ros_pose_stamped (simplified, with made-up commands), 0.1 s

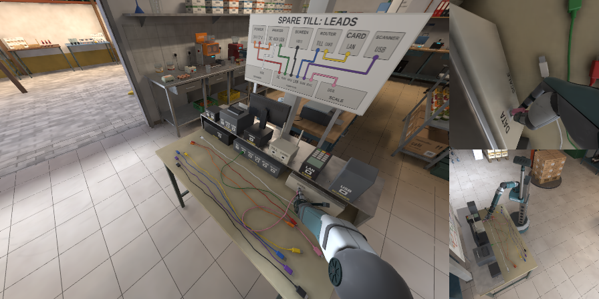R 354 695 46, 28 95 -13, 8 -16 -98, 0, tips 16 35 124, 16 54 126, 6 39 69. Base. Head 89 42. Camera -59 257 766, 2 74 -67, 100 -2 0
pose: {position: {x: 0.3542, y: 0.6950, z: 0.0462}, orientation: {x: -0.748, y: 0.065, z: -0.134, w: 0.646}}
gripper: {position: 0.0000}
thumb: {thumb_x: 0.0158, thumb_y: 0.0351, thumb_z: 0.1242}
index: {index_x: 0.0161, index_y: 0.0545, index_z: 0.1261}
middle: {middle_x: 0.0056, middle_y: 0.0388, middle_z: 0.0691}
base: {forward: 0.0000, left: 0.0000, turn_left: 0.000}
head: {pan: 1.548, tilt: 0.734}

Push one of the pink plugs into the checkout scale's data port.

pose: {position: {x: 0.3552, y: 0.6953, z: 0.0430}, orientation: {x: -0.748, y: 0.066, z: -0.135, w: 0.647}}
thumb: {thumb_x: 0.0186, thumb_y: 0.0624, thumb_z: 0.1124}
index: {index_x: 0.0221, index_y: 0.0265, index_z: 0.1119}
middle: {middle_x: 0.0056, middle_y: 0.0388, middle_z: 0.0692}
base: {forward: 0.0001, left: 0.0000, turn_left: -0.001}
